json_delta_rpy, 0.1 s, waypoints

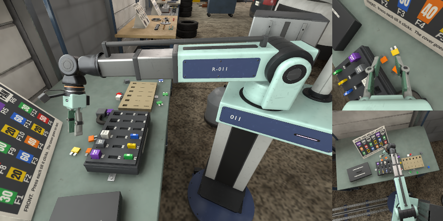R 397 -580 99, 46 14 -87, -16 -96 -24, 39. Base. Camera 646 -88 537, -71 -35 -62, -44 90 0

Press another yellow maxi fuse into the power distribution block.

{"arm": {"position": {"x": 9.6, "y": -12.4, "z": -30.0}, "rotation": {"roll": -12.5, "pitch": 2.2, "yaw": 19.3}}, "base": {"forward": 0.6, "left": 0.3, "turn_left": 0.0}}
